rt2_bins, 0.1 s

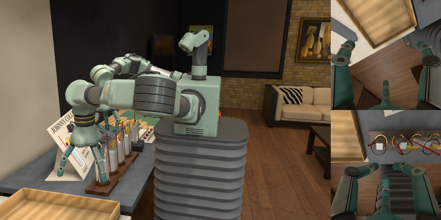R 409 98 279, -7 0 -100, -51 -86 4, 38, tips 0 -27 147, 23 13 147, -23 13 147. L 319 442 271, 0 0 -100, 0 -100 0, 142, tips 0 82 147, 71 -41 147, -71 -41 147. Base. Camera -77 1121 670, 21 -94 -26, -98 -22 1

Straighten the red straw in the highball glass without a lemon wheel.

0 128 128 128 128 128 128 187 128 128 128 128 128 128 128 128 128 128 128 128 128 128 128 0 128 128 128 128 128 128 128 128 128 124 143 128
